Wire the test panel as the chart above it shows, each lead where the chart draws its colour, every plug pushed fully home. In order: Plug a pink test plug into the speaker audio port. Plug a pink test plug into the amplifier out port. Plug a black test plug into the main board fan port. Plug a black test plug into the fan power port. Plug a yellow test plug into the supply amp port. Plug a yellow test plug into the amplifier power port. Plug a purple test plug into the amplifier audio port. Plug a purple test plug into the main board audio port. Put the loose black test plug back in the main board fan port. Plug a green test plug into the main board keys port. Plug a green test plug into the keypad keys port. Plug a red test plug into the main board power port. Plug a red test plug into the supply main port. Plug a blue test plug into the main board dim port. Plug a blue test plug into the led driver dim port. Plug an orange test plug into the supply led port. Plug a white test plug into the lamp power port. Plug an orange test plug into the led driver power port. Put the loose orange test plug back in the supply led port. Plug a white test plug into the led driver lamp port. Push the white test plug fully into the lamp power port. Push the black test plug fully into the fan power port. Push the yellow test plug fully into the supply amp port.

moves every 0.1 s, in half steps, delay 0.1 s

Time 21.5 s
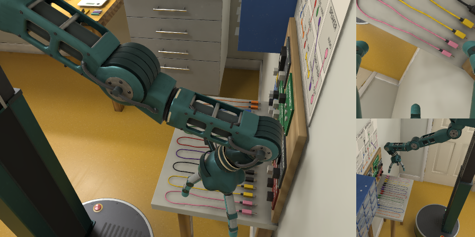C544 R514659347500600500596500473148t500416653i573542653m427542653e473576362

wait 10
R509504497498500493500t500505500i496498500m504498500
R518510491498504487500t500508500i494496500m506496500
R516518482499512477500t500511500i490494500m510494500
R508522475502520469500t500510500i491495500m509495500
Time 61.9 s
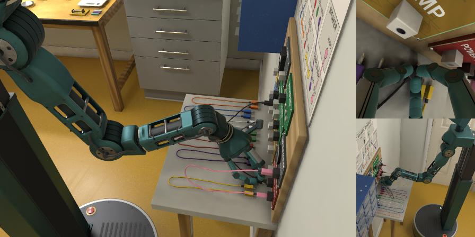C544 R544680377554569452467464412008t500487652i508505650m488507652e443649389

Rt500505498m507496497
Rt500504499
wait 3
R496500500t500508496i495497496m512493493
R494492501t500514493i488493492m519489488
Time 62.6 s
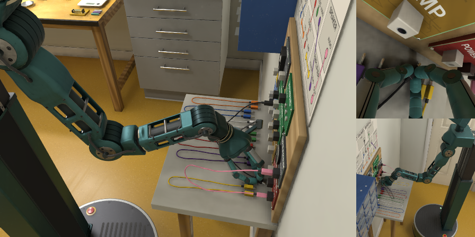C544 R544680377554569452468464412006t500487652i506504649m488507652e442649389

R493478503t500516491i487492490m521488486
R494464506t500511495i496498498m514492492
R493460507
R493464507
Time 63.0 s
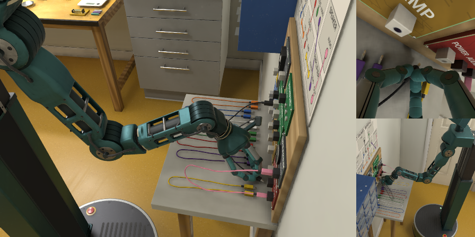C544 R542675378554569452468464412001t500487652i501501646m489506652e443649389

R495472504
R496480502
R497488501
R499496502
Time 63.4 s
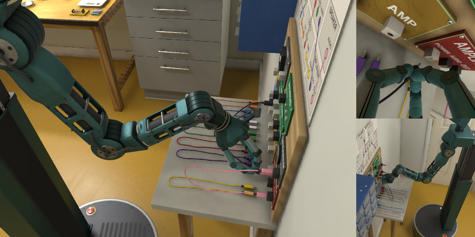C544 R541670379554569452468464412002t500487652i501501646m489507652e443648389

hold
hold
R490496501
R480488506
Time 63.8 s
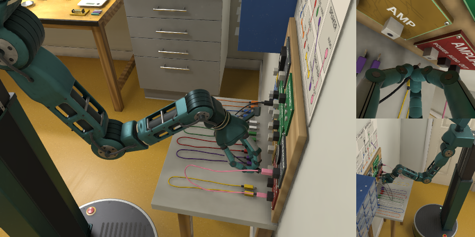C544 R540669379553569452468464412002t500487652i501501646m489507652e443649389

R470472517503496499500
R470456529505492496500
R481438542509484494500t500512494i496498498m515491491
R495424553513478491500t500514492i494497496m517490489
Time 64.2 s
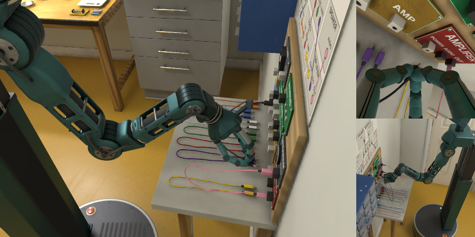C544 R535662383557570456471467410002t500487652i501501646m489506652e440650390

R507414561514476490500t500515492i493496495m519489488
R512412564515474491500t500516491i492495494m520488487
R512410567515472491500
R511410566516474489500
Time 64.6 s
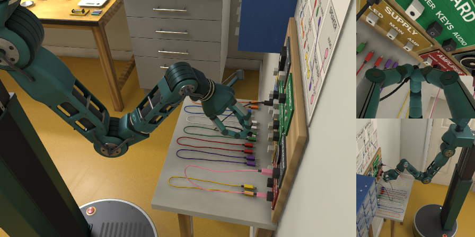C544 R537644397568569475487478403001t500488652i501500646m489506652e449646391

R511410566516474489500
R513412562516474489500
R518422554514476490500t500513493i495497496m517490489
R527438540510480492500t500511494i497498497m515491491
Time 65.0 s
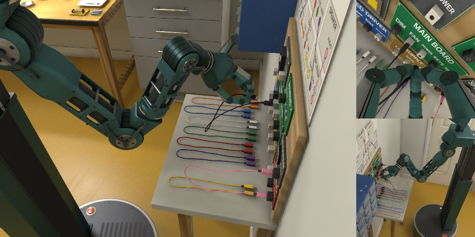C544 R539625411577564497504490401001t500488652i501500646m489506652e459640393

R534462521508488495500i497498498m513492492
R539480506504494498500i498499499
R533492497
R522498495
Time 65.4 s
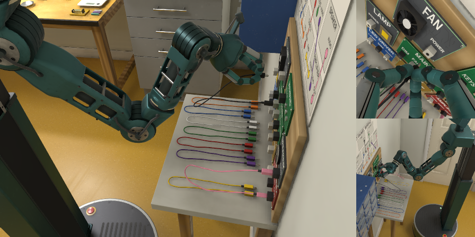C544 R546618416578562505512494401002t500487652i501501646m489506652e466635392

R512500496
hold
R500500500
hold
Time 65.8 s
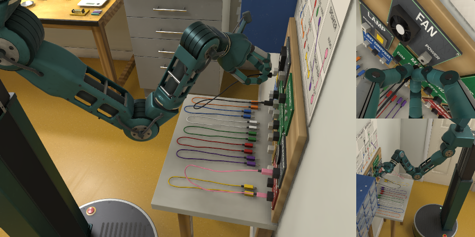C544 R549618415578562505512494401002t500487652i501501646m489506652e467634392

hold
hold
hold
hold
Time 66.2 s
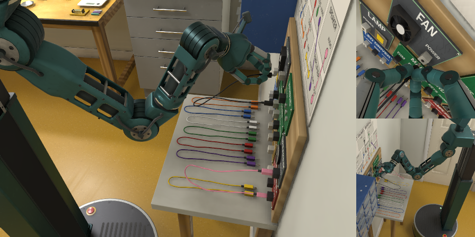C544 R549618415578562505512494401002t500487652i501501646m489506652e467634392

R504498498
R509498496500502500500
R511498497
R508500498
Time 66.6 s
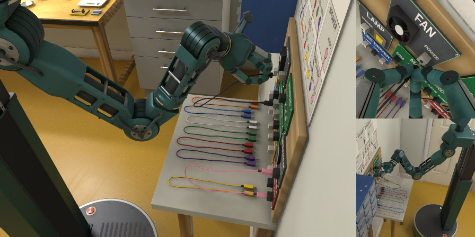C544 R550618415578562505511494401002t500487652i501501646m489506652e467634392

R508500498
R507498497
hold
R503500499i496498498m515491491
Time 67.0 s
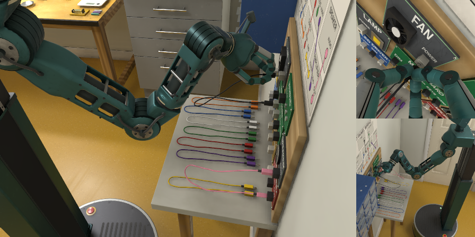C544 R551617414578562505511494401002t500487652i501501646m489506652e468633392

Rt500510495i498499499m512492493
Rt500512494i497498497m514491491
Rt500513493i495497496m517490490
R506502499t500516491i492495494m520488487
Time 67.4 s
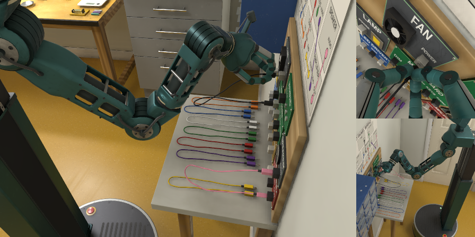C544 R551617414578562505511494401001t500487652i501500646m489506652e468633392

R508502498m519488487
R511500497
R514502497
R517502496
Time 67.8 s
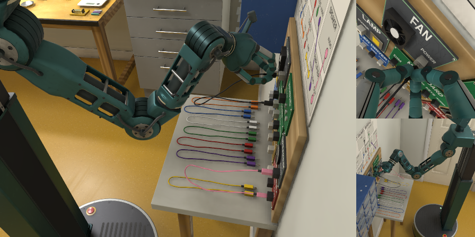C544 R552617414578562505511494401000t500488652i500500645m489506652e469632392

R519502496
R519504496
R519504496
hold
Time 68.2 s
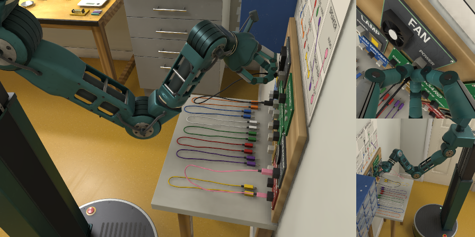C544 R552617414578562505511494401000t500488652i500500645m489506651e469632391

hold
R517506496501502498500
R519506496
R522506495
